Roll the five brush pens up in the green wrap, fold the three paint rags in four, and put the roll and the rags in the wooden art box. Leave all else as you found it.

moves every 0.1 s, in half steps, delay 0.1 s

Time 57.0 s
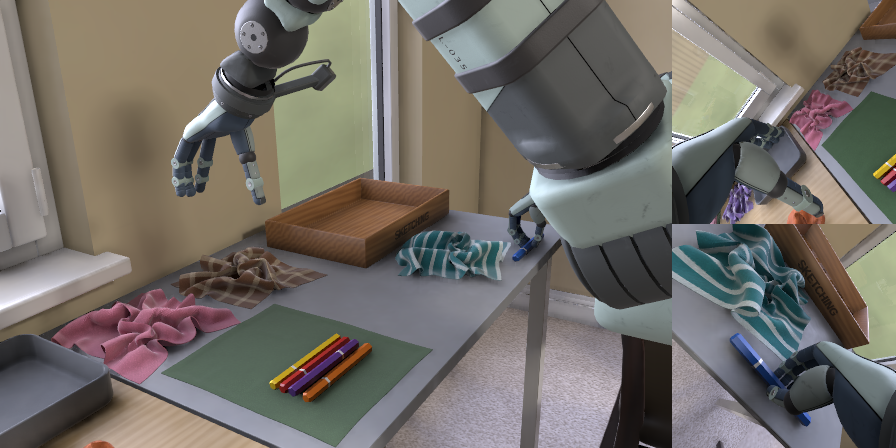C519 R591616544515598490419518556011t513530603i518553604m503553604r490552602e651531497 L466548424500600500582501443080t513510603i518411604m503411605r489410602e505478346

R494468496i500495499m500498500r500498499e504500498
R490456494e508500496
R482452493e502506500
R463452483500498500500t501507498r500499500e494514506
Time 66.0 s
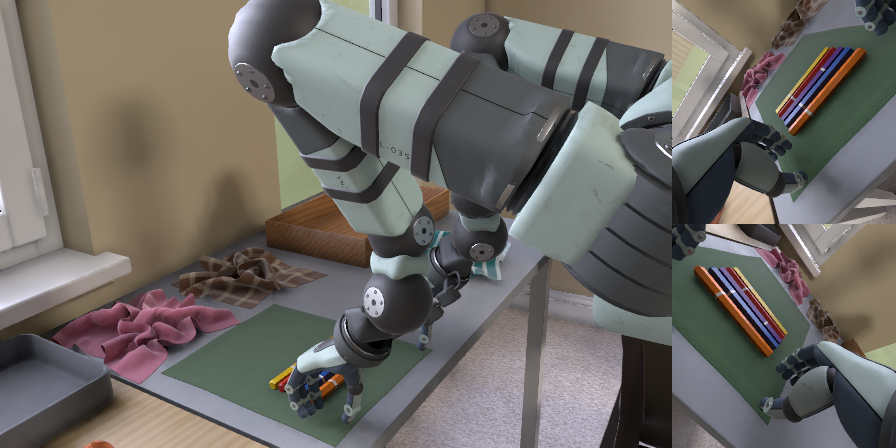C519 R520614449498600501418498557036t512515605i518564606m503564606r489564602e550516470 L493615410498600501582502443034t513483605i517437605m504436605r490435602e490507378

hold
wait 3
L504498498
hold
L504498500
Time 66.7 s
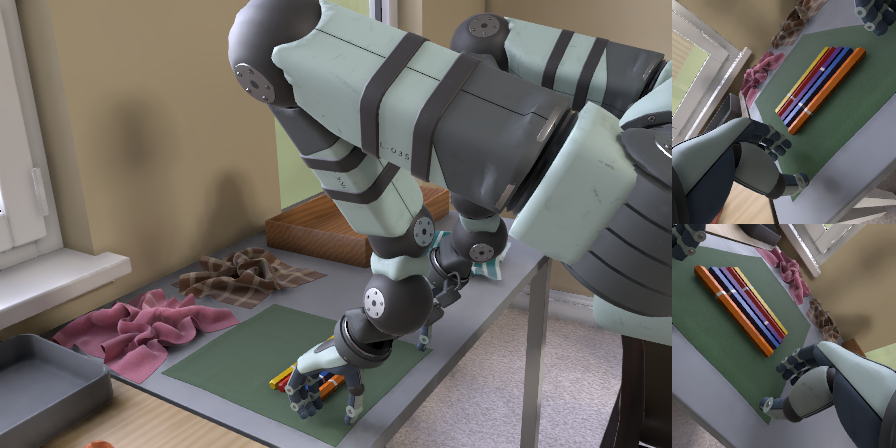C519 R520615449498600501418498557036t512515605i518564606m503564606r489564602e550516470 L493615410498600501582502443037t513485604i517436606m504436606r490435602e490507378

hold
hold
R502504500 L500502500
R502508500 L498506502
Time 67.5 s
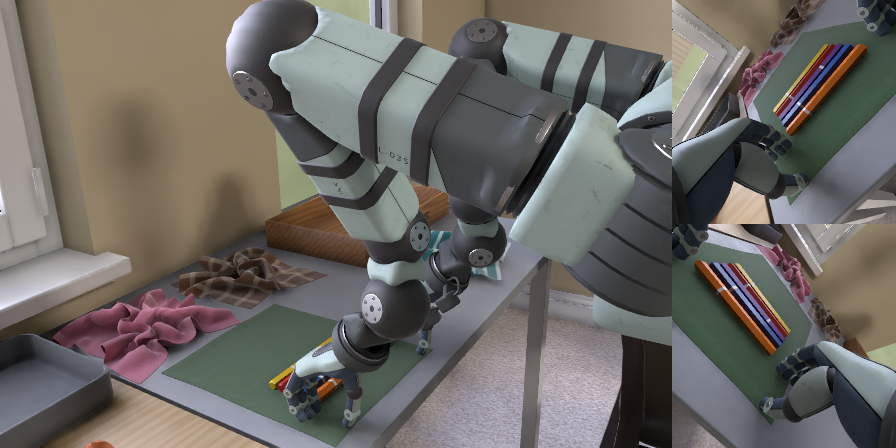C519 R520616449498600501418498557036t512515605i518564606m503564606r489564602e550517471 L493616411498600501582502443037t513485604i517436606m504436606r490435602e489509378

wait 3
R502502498 L502502500
R502504498 L502504500
R502504500 L502504500
R502506500t501499500 L502504500
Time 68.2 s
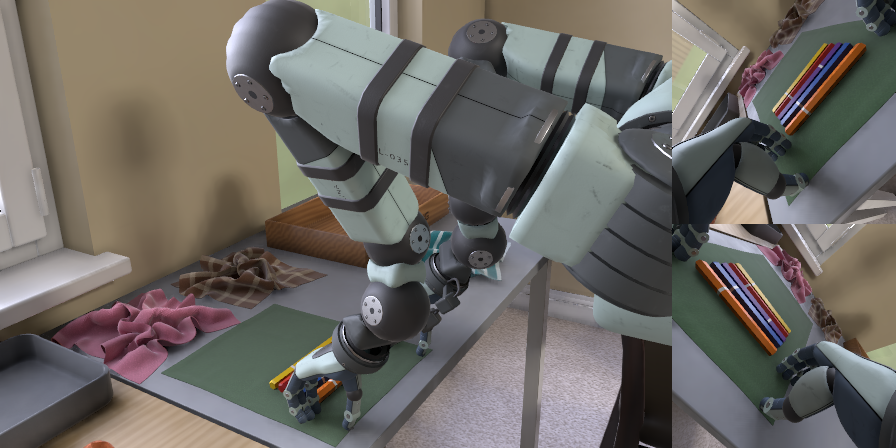C519 R520617449498600501418498557036t512515605i518564606m503564606r489564602e549518470 L493617411498600501582502443037t513485604i517436606m504436606r490435602e489510379

Lm500500499
L502506498
R502504500t502499500
hold
Lt500500501
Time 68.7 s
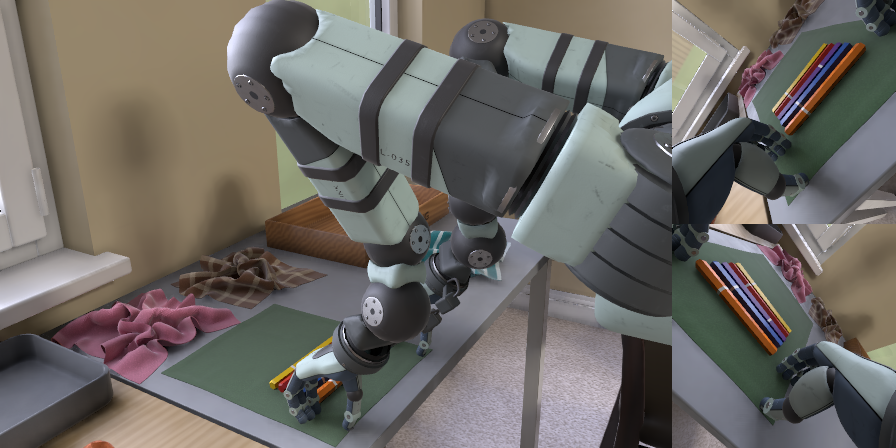C519 R520617449498600501418498557037t512515604i518564606m503564606r489564602e550518471 L493617411498600501582502443036t513485605i517436606m504436605r490435602e489510378

hold
Rt501501501i500498500m500499500r500499500 Lt500499501i500502500m500501501r500502500
R500504500t501502500r500496500 L500504500t500497499i500503499r500505500
Rt501508499i500495499m500497499r500493500 L498504500t501490498i500507499m500503500r500507500
R498504502t502516497i500491498m500495498 L496504502t501482496i500510498m500505499
Rt502523494i500487497m500493498r500496500 L498504502t502477494i500512497m500506498
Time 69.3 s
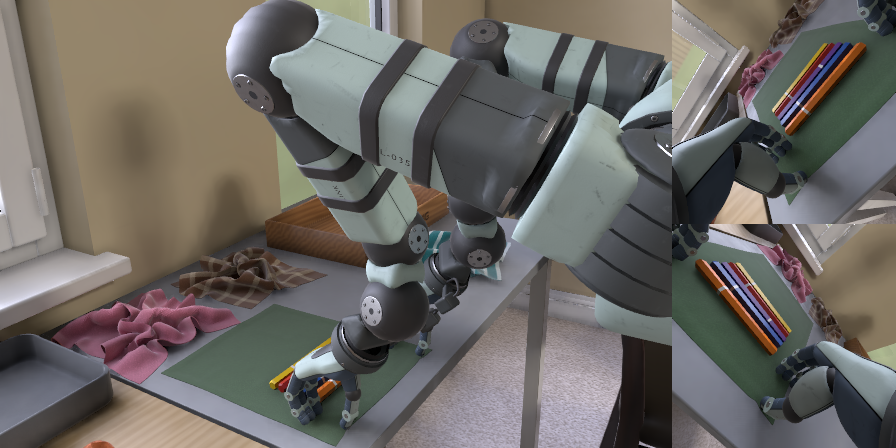C519 R520617449498600501418498557031t512518604i518560605m503562605r489559602e550518471 L492617411498600501582502443028t513480604i517440605m504438605r490441602e489510378

R498504502t502523493i500487497m500492498r500497500 L500504502t502480494i500512497m500507498r500503500
R498502502t501515495m500493499r500496500 L500502500t501488496m500506499r500504500
R500500502t500505499m500495500r500495500 L500502500t500497500i500504500r500505500
R500502502t500499502i500497500m500497501r500494500 L500502500t500499501m500502501r500505500
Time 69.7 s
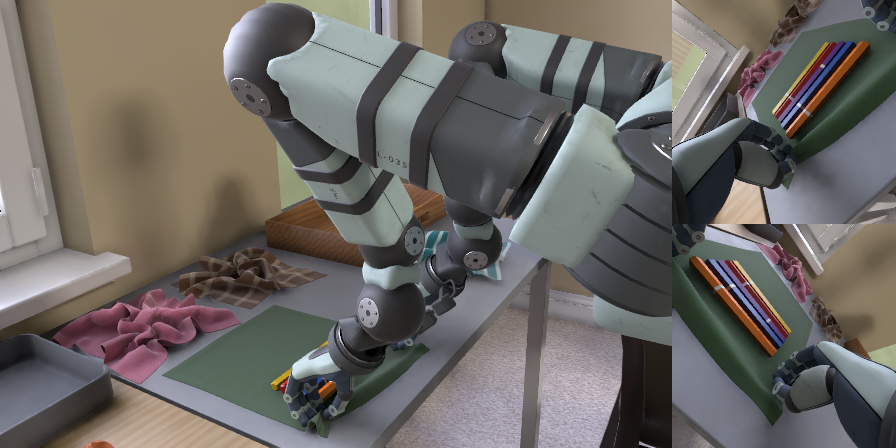C519 R519618450498600501418498557000t514540598i518548602m503553603r489555602e550518471 L491617412498600501582502443001t514462599i517450603m504446603r490445602e489510378

R498502502t499484506i500507503m500503502r500501500 L498502502t500500501m500502501r500504500
R498504502t499486506i500506503m500503503r500501500 L498504502i500503500r500504500
R498504502m500502502 L498504502r500503500
R500506502t499494503i500504502r500499500 L498504502t500498500i500503500m500501501r500503500
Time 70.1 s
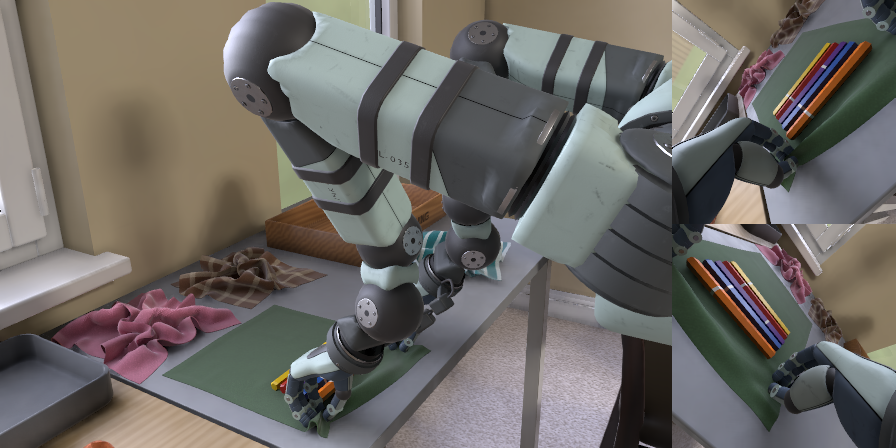C519 R518617450498600502418497557005t513533603i518549604m504552604r489553602e550518472 L491617412498600501582503443001t514464601i517452603m504449603r490450602e488510378

R500506502t500497501r500497500 L496506502t500496499i500503499m500502500
R500506504t500503499i500499500m500499500r500494500 Lt500493498i500505499m500502500
R498506504t501509497i500495498m500497499 L498504502t501489495i499507498m500503499r500501500
R498504504t501515494i500492497m500496498 L496504502t501486493i499509497m500503499r500501500
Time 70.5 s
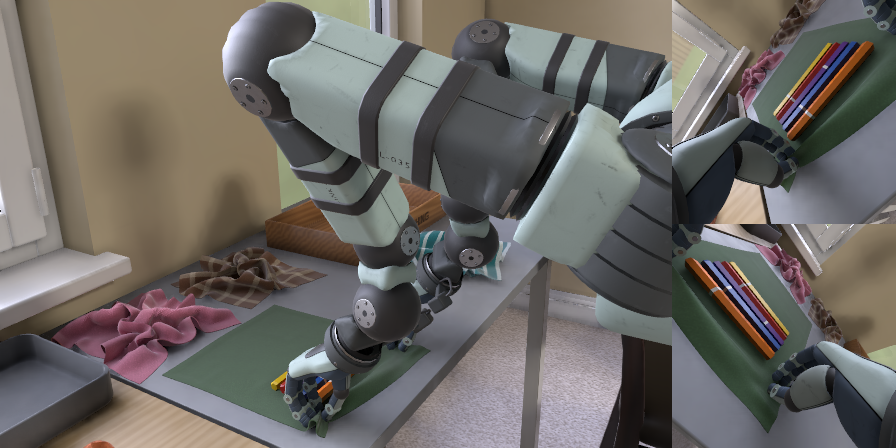C519 R517617451498600501418497557004t513533603i517548604m504551604r489549602e550518472 L490617413498600501582503443000t514464602i518453603m504451603r490452602e488510377

R498504504t502519491i499490496m500495498 L496504502t502482491i499511496m500504499r500502500
Rt502516491i499490496m500495498r500499500 L498504500t502481491m500503499
R500502502t503516492i499490496m500496499 L498504500t503480490i500513495m500503499
R500500500t501489505i501504502m500504503r500498500 L502500500500500500500t503479490m500503499r500501500
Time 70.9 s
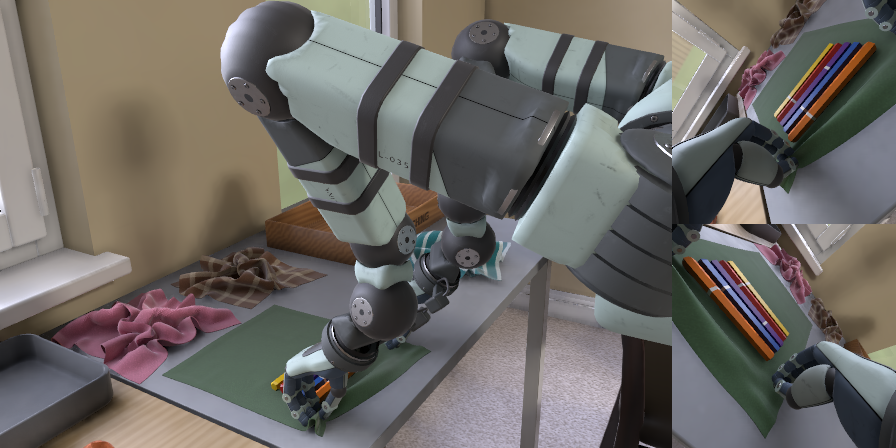C519 R517617451498600501418498557000t512542600i517546603m503546603r489547602e551518473 L490617413498600501582502443000t513464602i517453604m504454603r490454602e488510377

R502500500t501492505i501501502m500500503r500495500 L502500500i500514494r500502500
Rt501495504i501500502m500498502r500494500 Li499515494m500504499
Rt501501502i500498501m500497501r501494500 Lt502479489r500502500
Rt501502501i500496500m500496500r501495500
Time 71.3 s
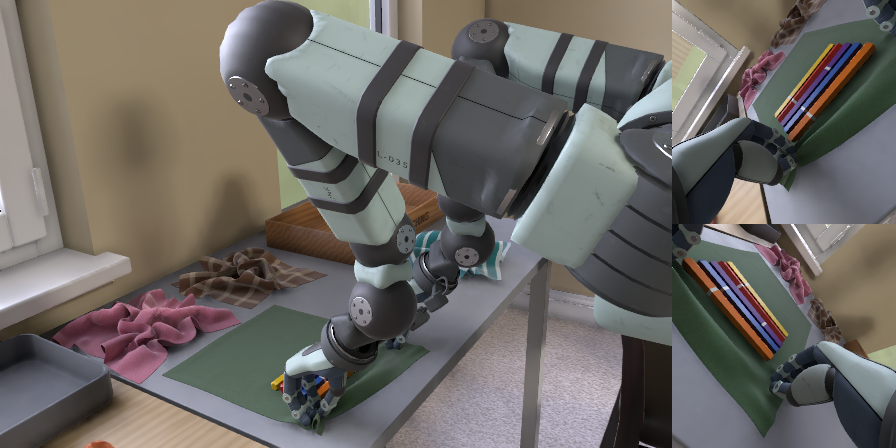C519 R517617451498600501418497557000t512537604i518546605m503545605r489541603e551518473 L490617413498600502582503443000t515463602i520453605m504456603r490456602e488510376

Rt501504500i500495500m500495500 Lm500504499r500501500
Ri500494499m500495500 Li496516493m500504498r500501500
Ri500494498m500494499 Lt502478488
Rt501510496i499492497m500496498 Lr500501500
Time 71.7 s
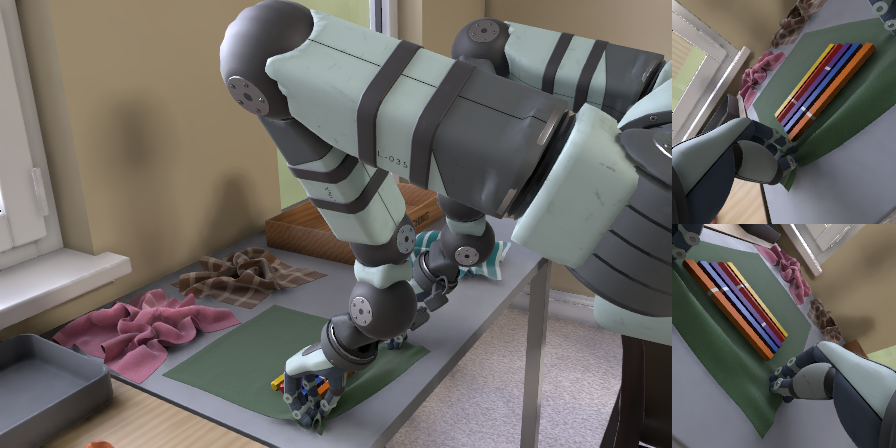C519 R516617451498600501418497557000t512537605i518544606m503542606r490538603e551518472 L490617413498600502582503443000t514463602i520453605m503456603r490457602e488510376

Rt503522491i498486494m501493496 Lm501504498
Rt505532484i497481491m501491495
Rt505531484m501491495
hold
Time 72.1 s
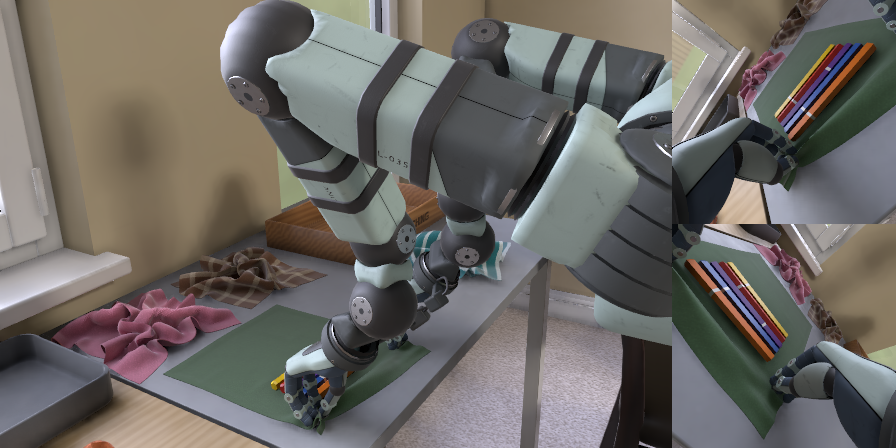C519 R517617451498600501418498557000t511542604i517542605m504540605r490538603e551518472 L490617413498600502582503443000t514463602i520453605m504456603r490458602e488510377

Rt506528485
hold
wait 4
R502498498500500502500
R504494496t505521489i498486493m502493497r500501500
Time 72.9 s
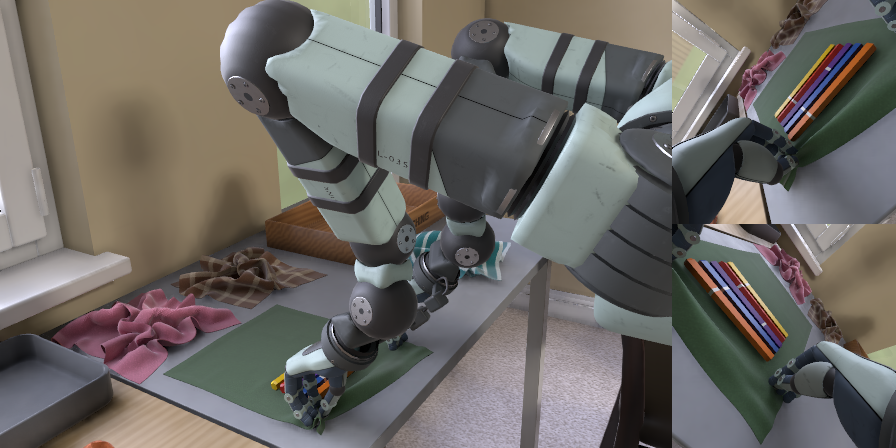C519 R517617451498600501418497557000t511543603i518541605m502540605r490538603e551518472 L490617413498600502582503443000t514463602i520453605m504456603r490458602e488510377

R504490496502500502500t503506496i499495497m501498498r499505500
R504490496502500502500t502497501i499499500m501500500r500503500
R502492496t501492501i500504500m499504500r500506500
R502496496t501493501i500502500m500502500r500503500
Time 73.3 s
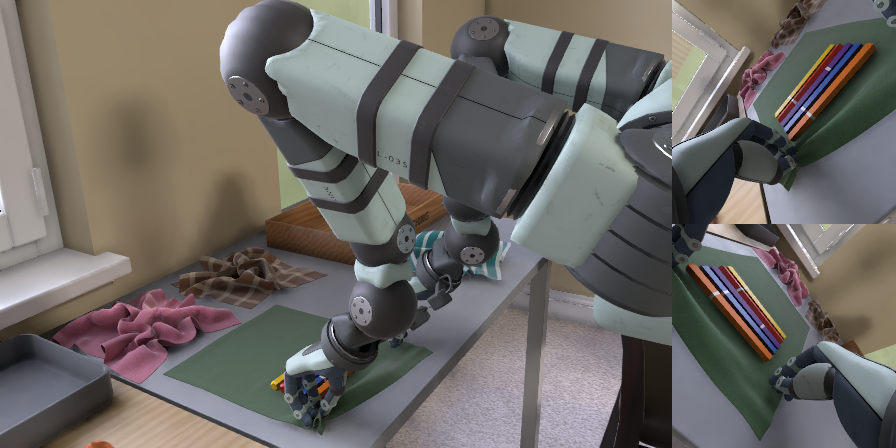C519 R517615451496600502418496557000t511541604i518543605m504541605r490541603e550517471 L490617413498600502582503443000t514463602i520453605m504456603r490458602e488510376

R504498494t501490501i501506501m499506501r500506500
R504498494t500493501i500501501m499503501r500501500
R504498496t500490501i500504500m499506501r500504500
R504498496t500496500i499500499m500502500r500501500
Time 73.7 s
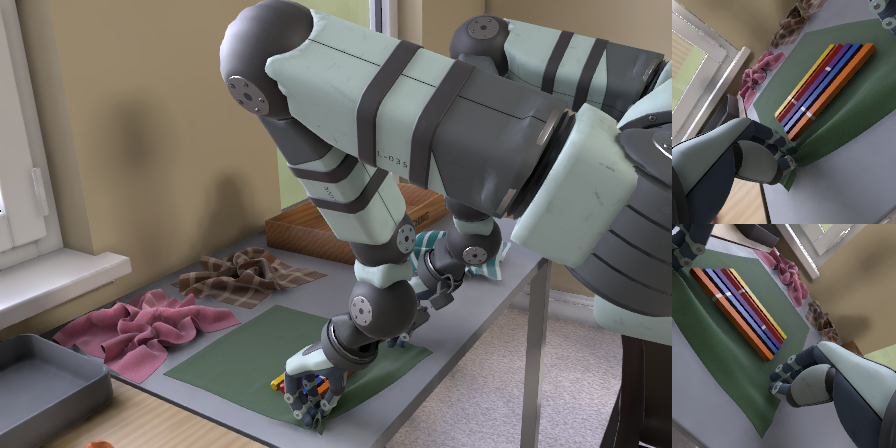C519 R518615450496600502418496557000t512533604i519547606m503546606r490546602e550516470 L490617413498600502582503443000t514463602i520453605m504456603r490458602e488510376

R506498496t500495500i500504500m500505500r500505500
R506498496t501498500i500502500m500502500r500502500
R504498496t501496501i500504500m501504500r500505500
Rt501499500i499501499m501501499r500502500
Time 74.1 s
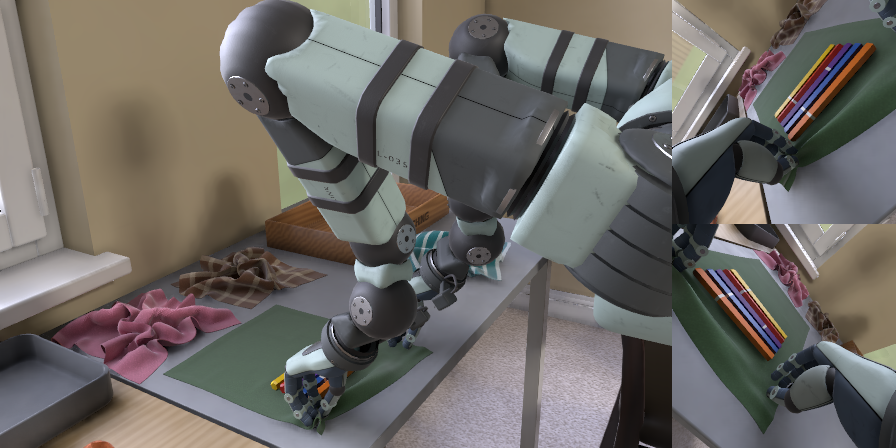C519 R518615449496600502418496557007t512529604i518549606m503550606r490549602e549516469 L490617413498600502582503443000t514463602i520453605m504456603r490458602e488510376

R502500496t500496501i499504500m501504500r500504500
Rt500493500i500507500m500507500r500506500
Rt500490500i500510500m500510500r500508500
Rt500488500i500511500m500511500r500511500
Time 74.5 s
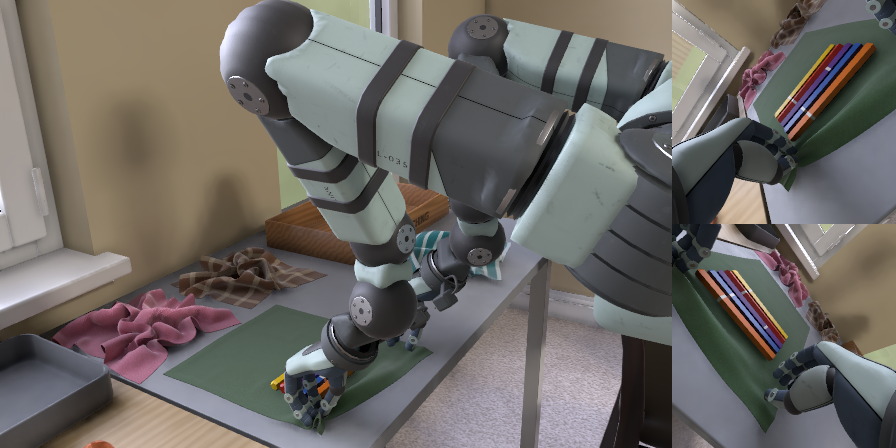C519 R518615449496600502418496557018t512524605i518555605m504555605r490555602e549516469 L490617413498600502582503443000t514463602i520453605m504456603r490458602e488510376

Rt500490500i500510500m500509500r500509500
Ri500506500m500506500r500507500
hold
hold
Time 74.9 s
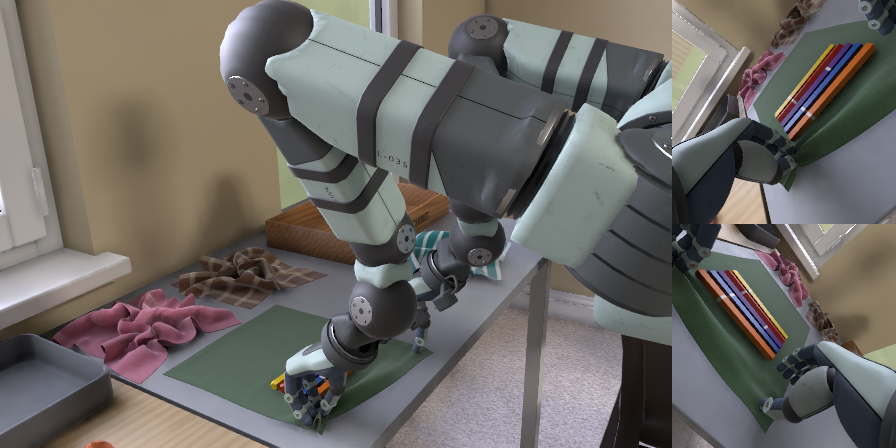C519 R518615449496600502418496557040t512514605i518566605m504566605r490565602e549516469 L490617413498600502582503443000t514463602i520453605m504456603r490458602e488510376

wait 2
R502500500
R502502500
R502506500
R502508498
R502506498
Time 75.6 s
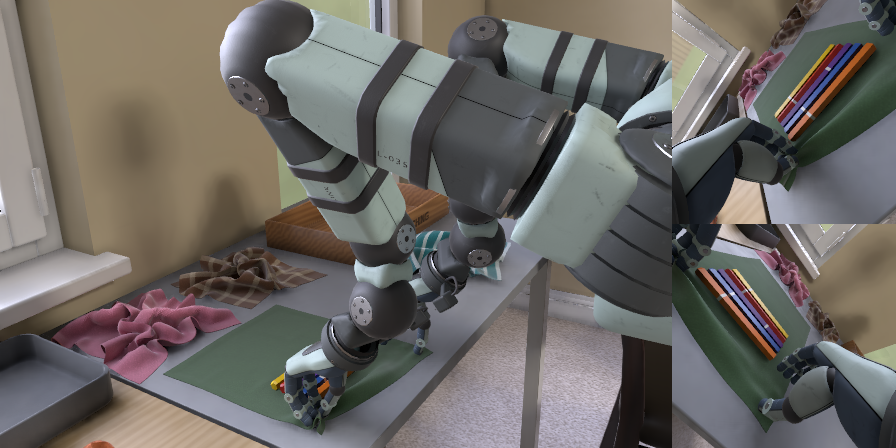C519 R518616449496600502418496557041t512513605i518566605m504566605r490566602e549517469 L490617413498600502582503443000t514463602i520453605m504456603r490458602e488510376

R502504500
hold
R502502500
hold
hold
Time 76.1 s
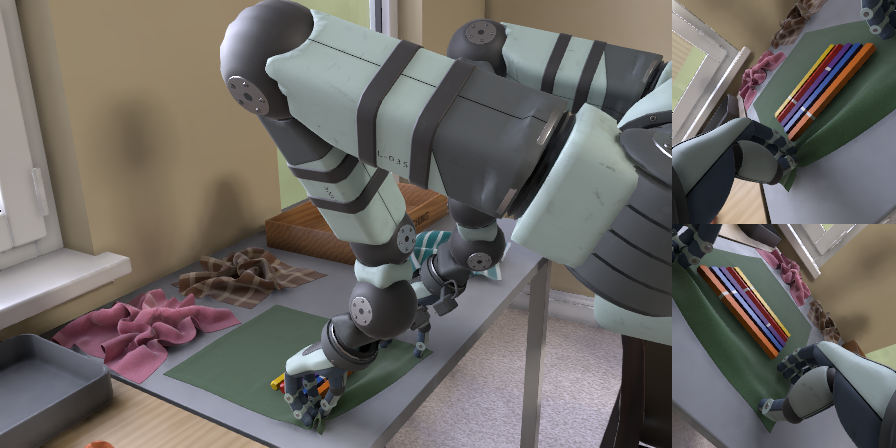C519 R518617449496600502418496557041t512513605i518566605m504566605r490566602e548518469 L490617413498600502582503443000t514463602i520453605m504456603r490458602e488510377

hold
R502504500
hold
R502506500
hold
hold
Rt501499500
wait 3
Rt501502500i500499500m500499500r500497500
Rt501507500i500496500m500498500r500494500
R500506502t500503500i500497500m500497500r500498500
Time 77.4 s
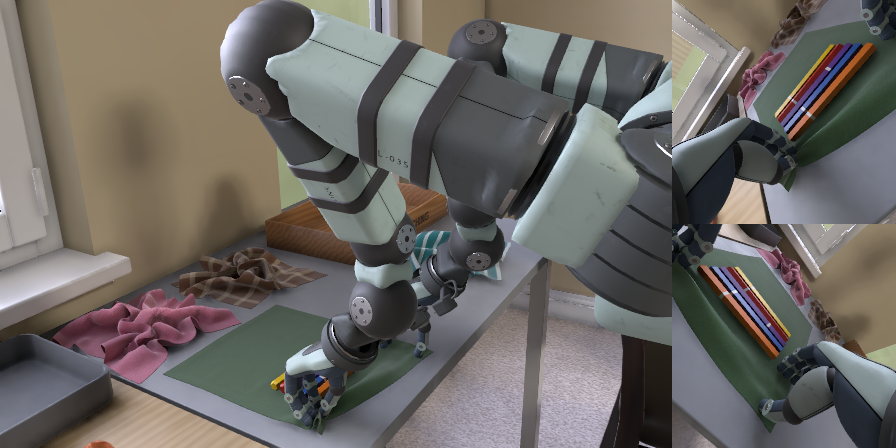C519 R518617449497600502418496557041t512513604i518566605m504566605r490565603e549518469 L490617413498600502582503443000t514463602i520453605m504456603r490458602e488510377

Rt501505500i500497500m500499500r500497500
Rt501500500m500499500r500500499
R500506502t500501500r500498500
R498506504t501506500i500496500m500498500r500496500
Rt500501500i500498500m500499500r500499500
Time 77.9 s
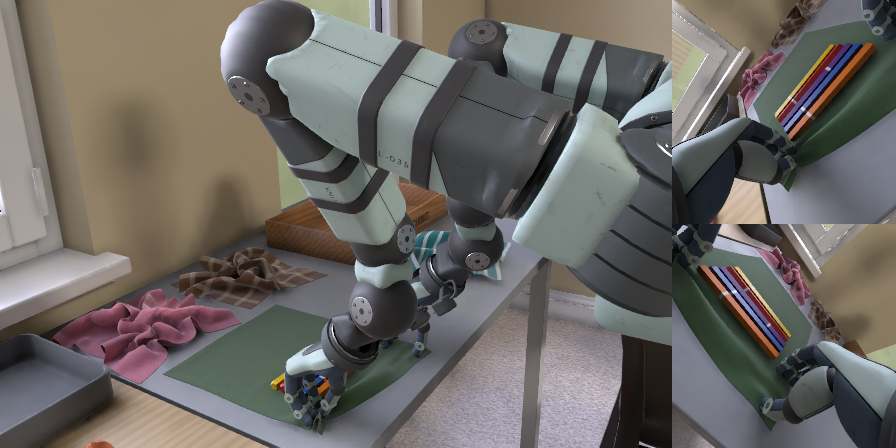C519 R518617449497600502418496556037t512514604i518562605m504564605r490561602e549518469 L490617413498600502582503443000t514463602i520453605m504456603r490458602e488510377

R500506502502502502500t500504500i500497500m500496500r500498500
R500506502t500505500m500496500
R500506502i500497500m500499500r500496500
R500506504t501501500i500498500m500499500r500499500
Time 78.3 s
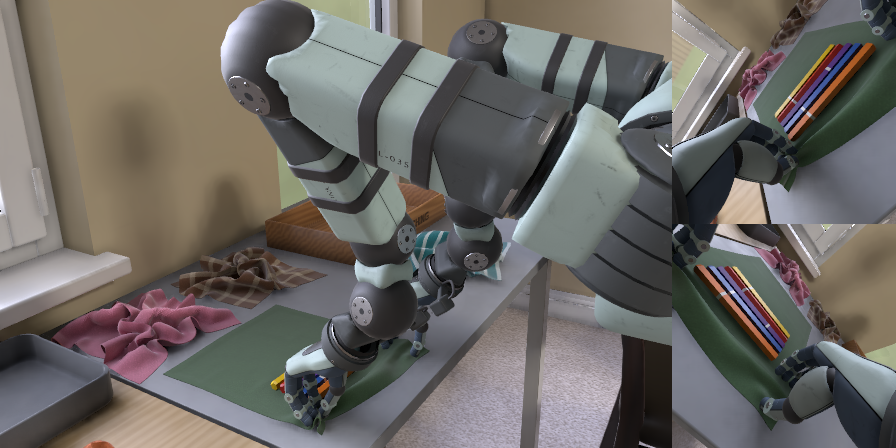C519 R518617449496600502418496557032t512515604i518559605m504560605r490559602e549518469 L490617413498600502582503443000t514463602i520453605m504456603r490458602e488510376

R500506504t501503500i500497500m500496500r500498500
R498506502t501504500
Ri500497500m500495500r500497500
R500506502t500505500
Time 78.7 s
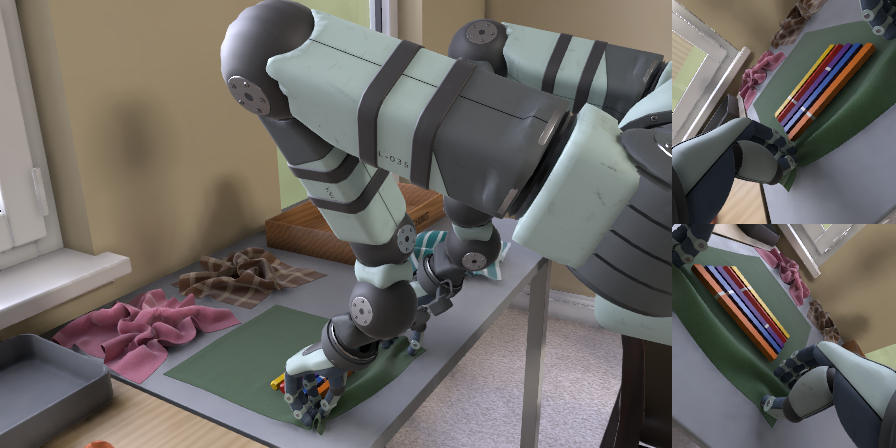C519 R517617450496600502418496557025t512518604i518555605m504556605r490557602e549518469 L490617413498600502582503443000t514463602i520453605m504456603r490458602e488510376

R500506502i500497500m500497500r500497500
Rt500504500
R500506502t500504500i500499500
Rt501504500
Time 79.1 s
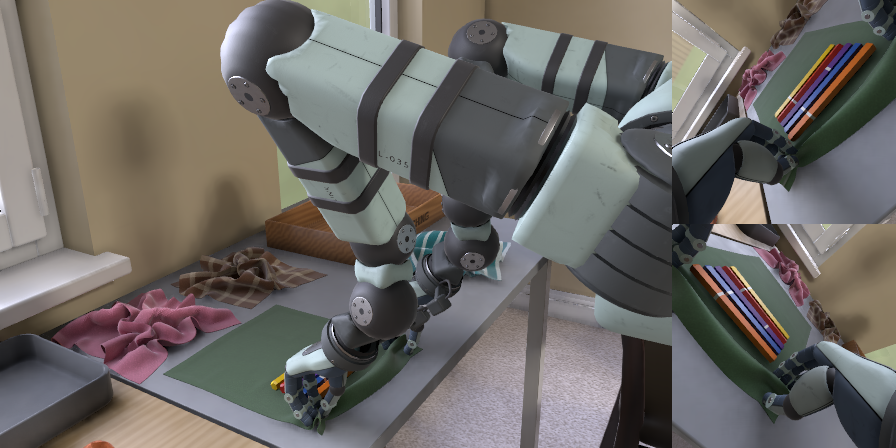C519 R517617450496600502418495557019t512522604i518553606m504553605r490553602e549518469 L490617413498600502582503443000t514463602i520453605m504456603r490458602e488510376

Rt501500500i500499500r500499500
Rt501506499i500495499m500498500r500496500
Rt502512497i500491498m500496499r500493500
Rt502513496i500491497m500495498
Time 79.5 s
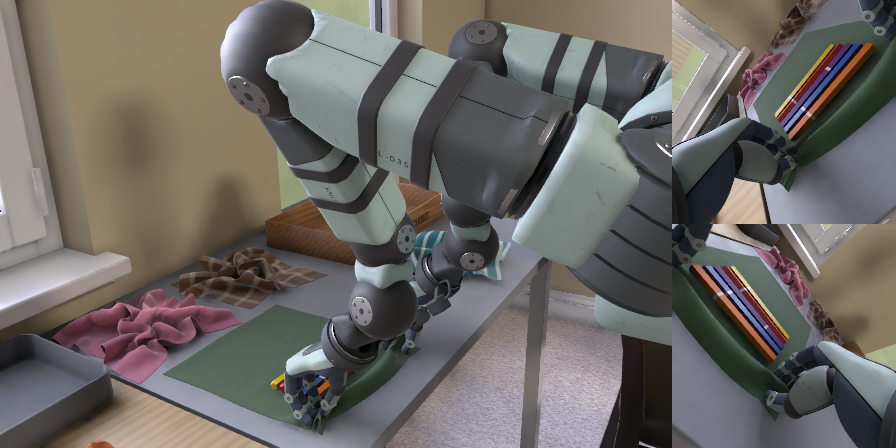C519 R517617450496600502418495557015t512524604i518551605m504552605r490552602e549518470 L490617413498600502582503443000t514463602i520453605m504456603r490458602e488510376

Rt501508498i500495498r500495500
Rt500500501i500499500m500499500
R502500500t499497502i500500501
Rt499496502i500501501r500498500
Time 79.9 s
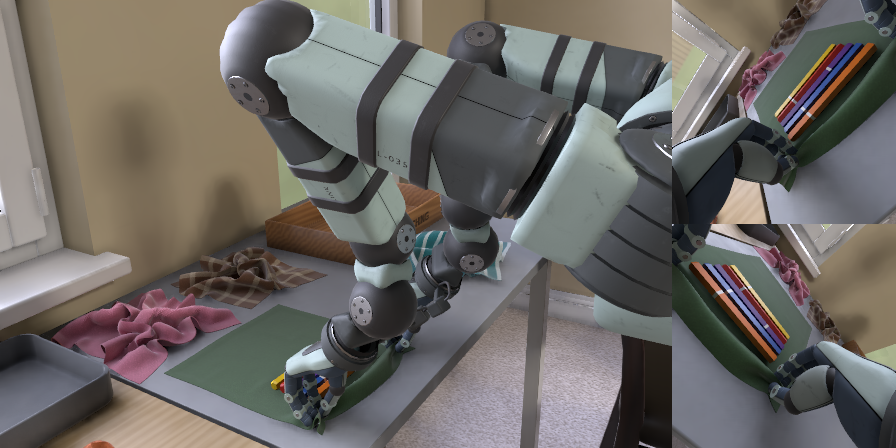C519 R516617450496600503418495557001t514533602i518545604m504548604r490545602e549518469 L490617413498600502582503443000t514463602i520453605m504456603r490458602e488510376

Rr500498500
Rm500499501r500497500
Rt500496501
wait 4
R502504500i500502500m500501500r500503500
Rt499498501m500502500r500506500
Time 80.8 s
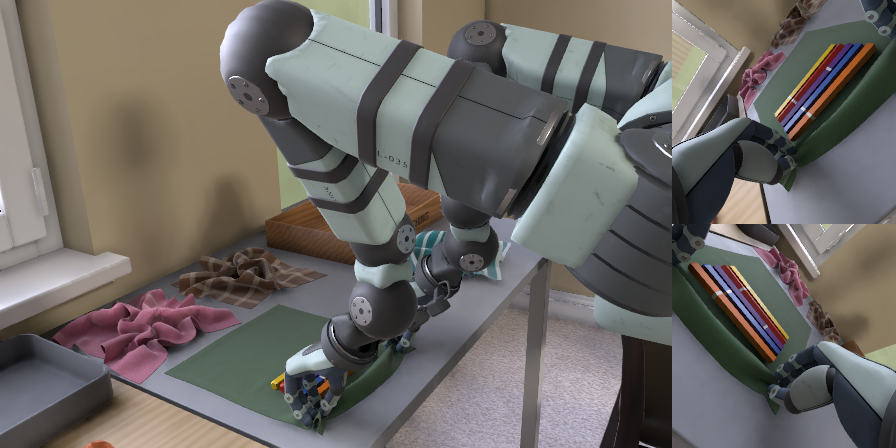C519 R516617450496600503418495557004t513531603i518546605m504547605r490542602e549518469 L490617413498600502582503443000t514463602i520453605m504456603r490458602e488510377

R502506500i500503500
R500506500i500501501m500501501r500504500
R500506502t500499500m500499500r500500499
Rt501505499i500496499m500498499r500496500
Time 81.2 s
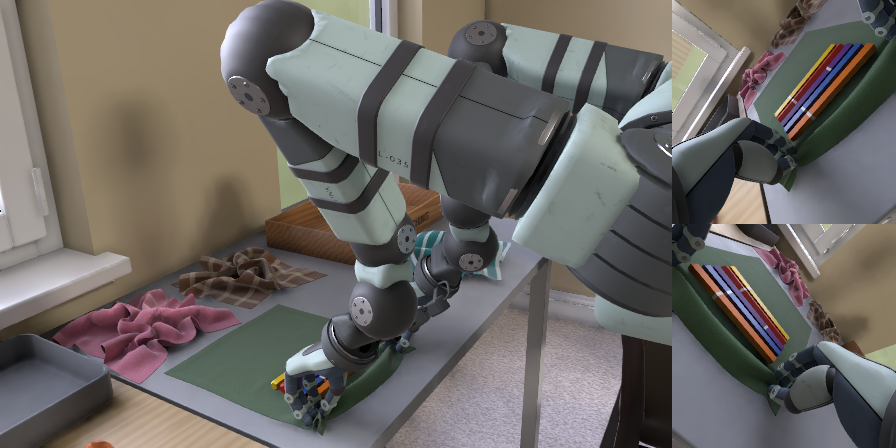C519 R516617450496600503418495557005t512531603i518549605m504549605r490548602e549518470 L490617413498600502582503443000t514463602i520453605m504456603r490458602e488510377

R502504502t502512496i499493497m500496498
R502504502t502515495i499491496m500495498
Rt502514494
R502504502i500492497r500499500
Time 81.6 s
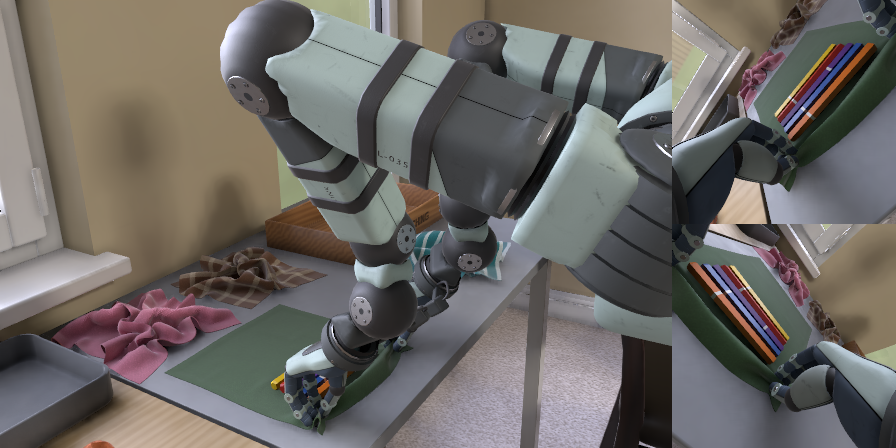C519 R516617450496600503418495557000t513535602i517546604m504546604r490544602e549518470 L490617413498600502582503443000t514463602i520453605m504456603r490458602e488510376

Rt502512495
R502506500t502511496r500499500
Rt501510496i499493497
Rt502514494i499490496m500497499
R500504500t502516493i499489496m500496499r500499500
R500504502t502517492m500496498
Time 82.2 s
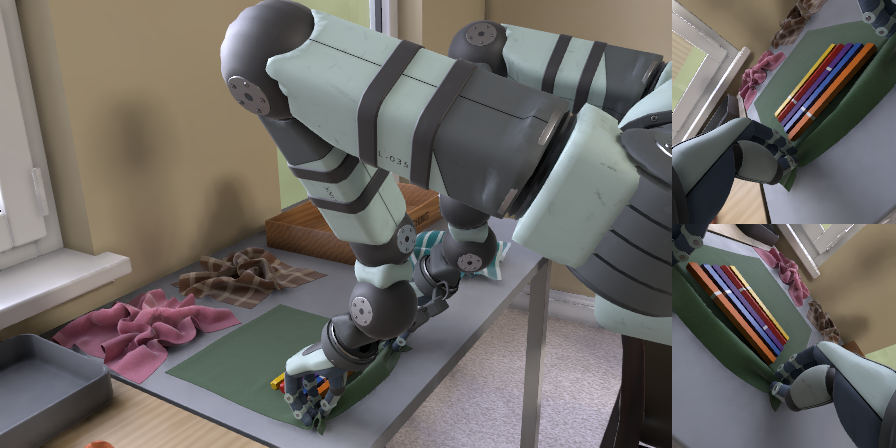C519 R516617450496600503418495557000t513535602i517546604m503545604r490543602e549518470 L490617413498600502582503443000t514463602i520453605m504456603r490458602e488510377

Ri500488495
R502506502m501496498
hold
hold
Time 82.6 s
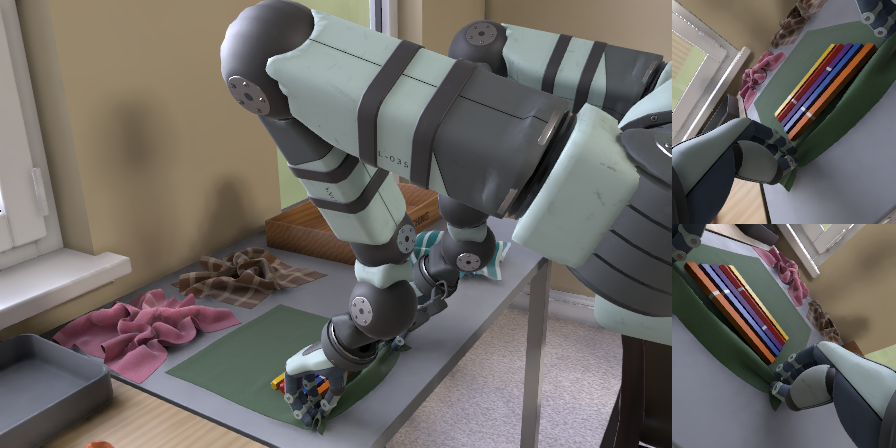C519 R516617451496600503418495557000t513536602i519545604m504544604r490542602e549518470 L490617413498600502582503443000t514463602i520453605m504456603r490458602e488510377

Rt502517492
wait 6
R502502498 L500498500
R500496498498498498500 L500494500
R498490500498498496500 L500488502
R498486502498500496500r500499500 L498484502498500498500
R498482502498500496500 L498484502
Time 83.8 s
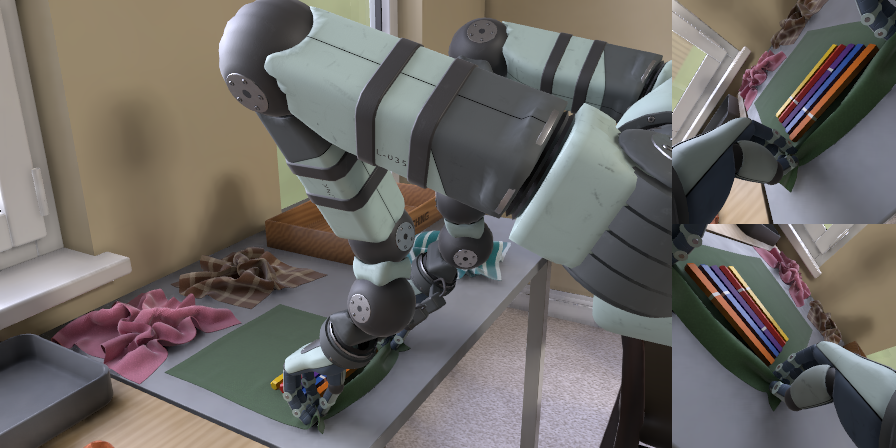C519 R515617451497600502418497557000t513536602i519545604m504544604r490542602e550517471 L489616414498600501582502443000t514463602i520453605m504456603r490458602e488508376

R496482502496500496500 L498484502498500498500
R496484504496500496500 L496484504498500498500
R494484506496500494500 L496484506498500496500
R492484506496500492500 L494484506496500494500
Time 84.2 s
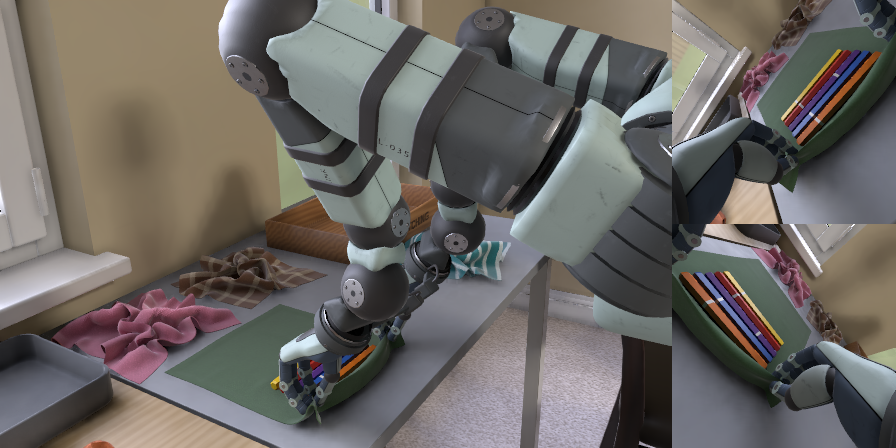C519 R514613451500600499418501557000t513536602i519545604m504544604r490541602e553514473 L488613414500600500582500443000t514463602i520453605m504456603r490458602e489505374

R492486506494500492500 L492486506494500492500
R490486508494500492500 L490486508494500492500
R488486510494500492500 L488486508494500490500
R488486510494500490500 L488486508494500490500
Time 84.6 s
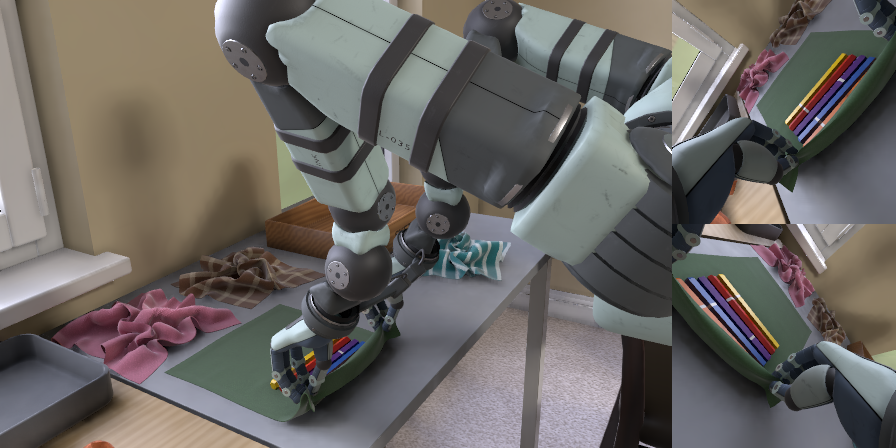C519 R512610453507600495418508556000t513536602i519546604m504544604r490541602e556511476 L486609416505600496582493443000t514462602i520453605m504456603r490458602e489502370

R488488508492500490500 L486488510492500490500
R488490508492500490500 L486490510492500490500
R488492510494500490500 L488492510494500488500
R486494510494500490500 L488494510494500490500
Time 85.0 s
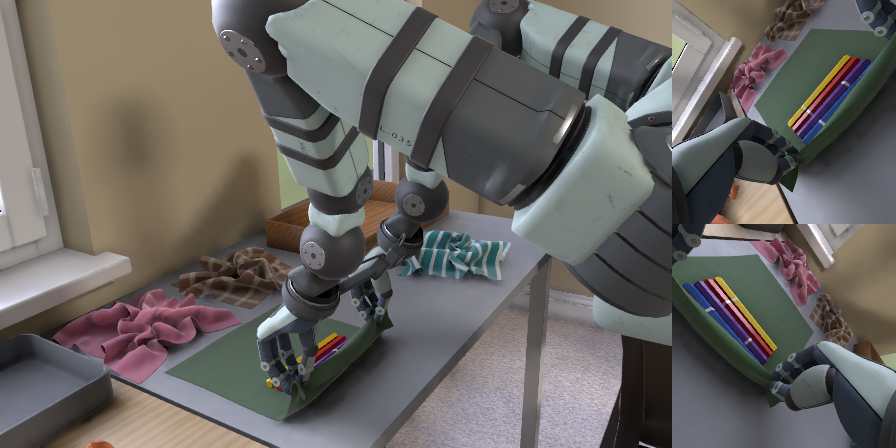C519 R510608455514598490419517556000t513536602i519546604m504544604r490541602e558510479 L483607418513599490581483444000t514462602i520453605m504456603r490458602e489500368

R486496510494500490500 L488496508494500490500
R486496510492500490500 L486498510492500490500
R486496512492500490500 L484498512492500488500
R484498512492500490500 L486498512492500488500
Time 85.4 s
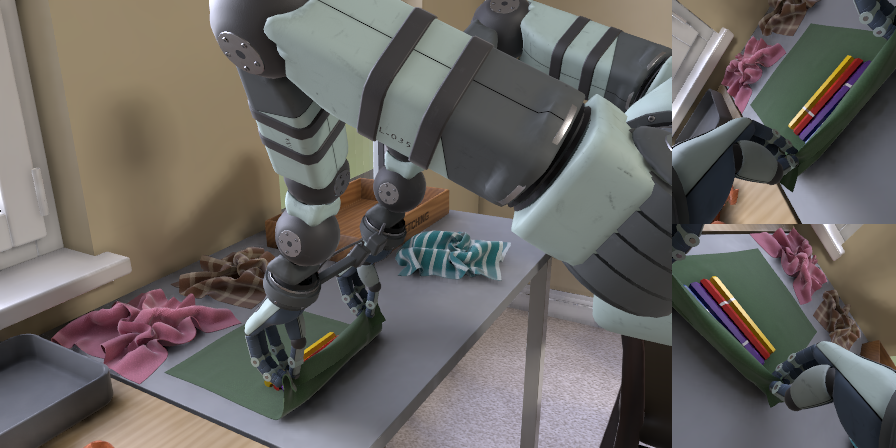C519 R506607457522596485421527555000t513536602i519546604m504544604r490541602e559510480 L480606420521597485579474445000t514462602i520453605m504456603r490458602e489501368

R484498512492500488500 L484496510492500490500
R486498510494500488500 L484496510492500490500
R486498510494500490500 L486498510494500490500
R488498510494500492500 L488498508494500490500
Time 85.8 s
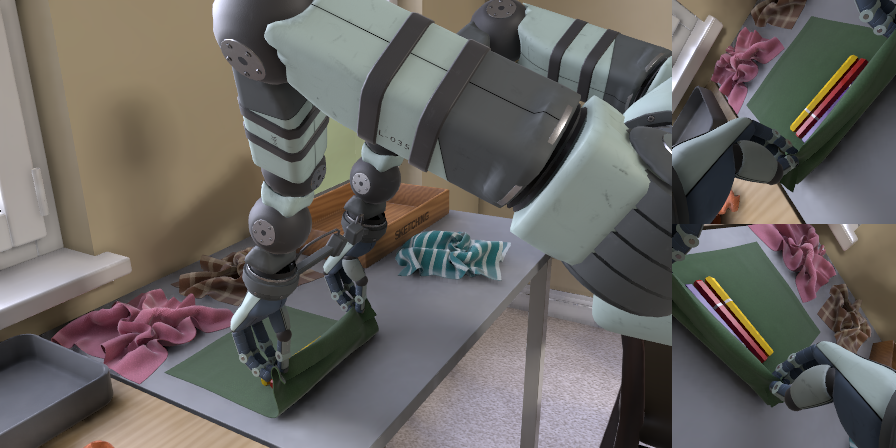C519 R503606460530593479423537553000t513536602i519546604m504544604r490541602e558511479 L477606422529593479577464447000t514462602i520453605m504456603r490458602e489502370

R490498508494500494500 L490498506496500492500
R494498506496500496500t502517492 L494498506496498496500
R496498504498500496500 L496498504498500498500
L500498502498500498500
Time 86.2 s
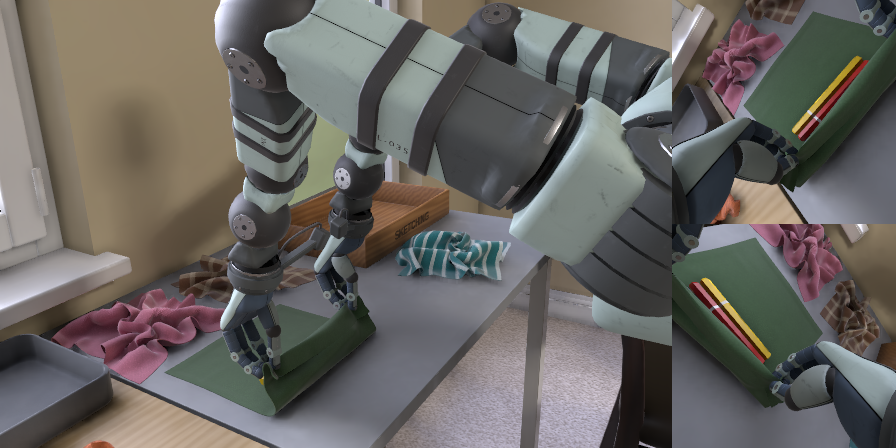C519 R500606461535590475426543551000t513536602i519546604m504544604r490541602e556513478 L474606424535590476574457449000t514462602i520453605m504456603r490458602e489504372

hold
L502500500500500500500
hold
hold
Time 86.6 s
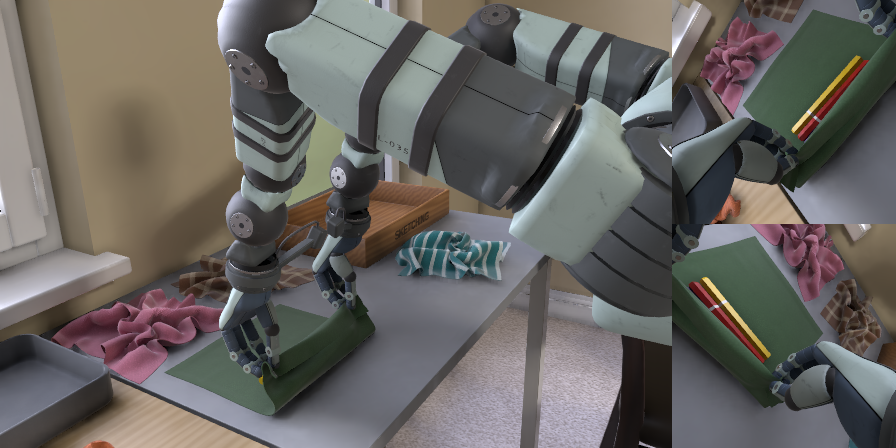C519 R500606461536590475426544551000t513536602i519546604m504544604r490541602e556513477 L474606424536590475574456449000t514462602i520453605m504456603r490458602e489504373

L502498498
hold
hold
hold
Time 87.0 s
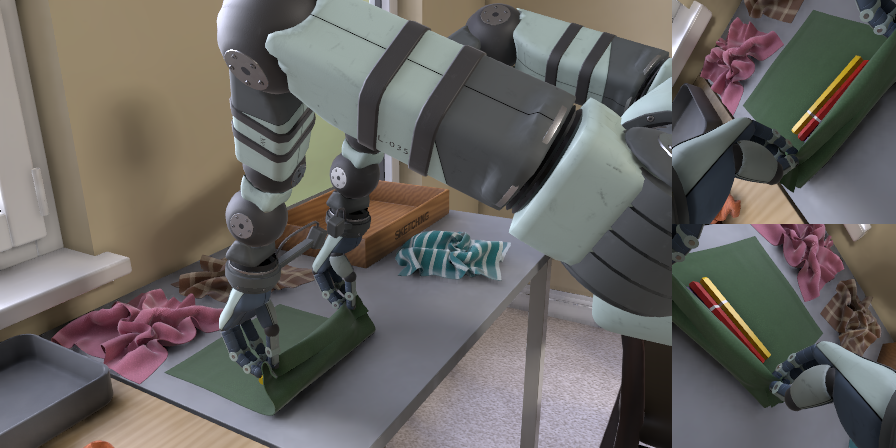C519 R500606461536590475426544551000t513536602i519546604m504544604r490541602e556513477 L474606424536590475574456449000t514462602i520453605m504456603r490458602e489504373

hold
hold
hold
hold
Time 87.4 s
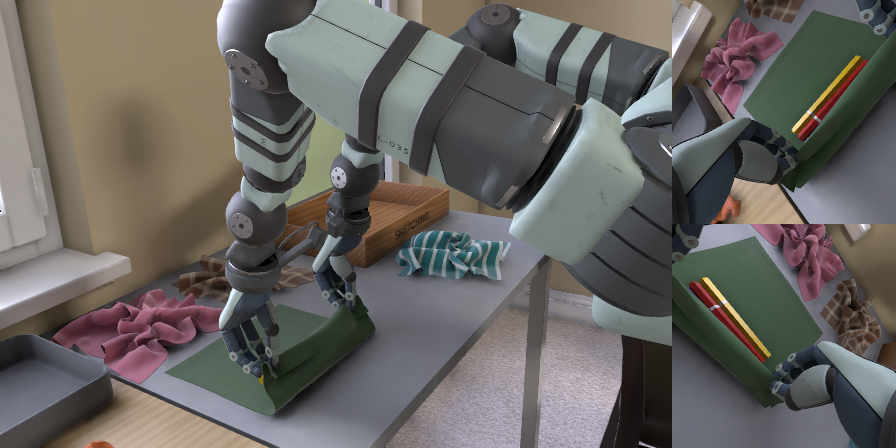C519 R500606461536590475426544551000t513536602i519546604m504544604r490541602e556513477 L474606424536590475574456449000t514462602i520453605m504456603r490458602e489504373

hold
hold
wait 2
R500500502498500498500 L498500502498500498500
R496500504498500496500 L496500504498500496500
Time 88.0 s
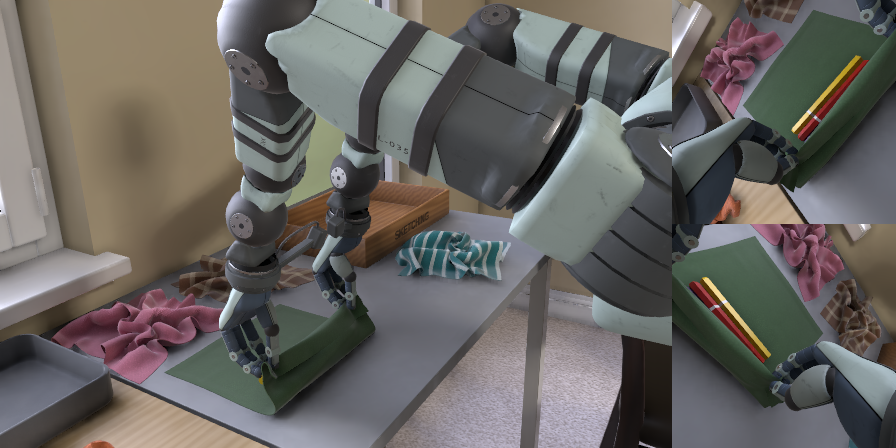C519 R500606461536590475426544551000t513536602i519546604m504544604r490541602e556513477 L474606424536590475574456449000t514462602i520453605m504456603r490458602e489504373

R494502506496500494500 L494500506496500494500
R492502506496500492500 L492502506496500492500
R490502508496500492500 L490502506494500492500
R490502508494500492500 L488504506494500492500
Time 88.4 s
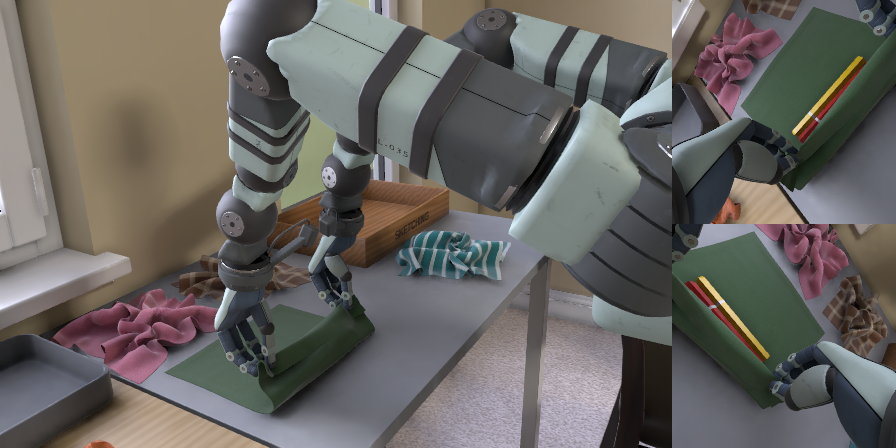C519 R498607463540587472428549550000t513536602i519546605m504544604r490541602e554515476 L473606425540588473572452450000t514462602i520453605m504456603r490458602e489506375

R490504510494500490500 L488504508494500490500
R490504508494500490500 L490504508494500490500
R490504506494500492500 L490504506494500492500
R492504506494500492500 L490502506494500492500i497517493
